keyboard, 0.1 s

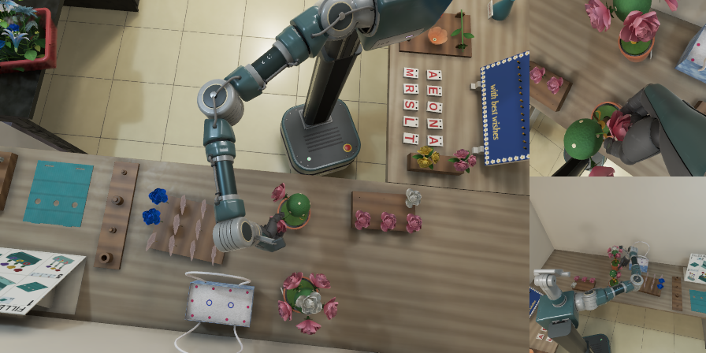R 44 968 92, 47 61 64, 13 67 -73, 12, tips 16 27 124, 15 63 126, 7 44 67, -10 41 60, -21 40 55. Base. Camera 1238, 0 97 22, 100 0 0

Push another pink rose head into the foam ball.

> d1 f1 w1 x11
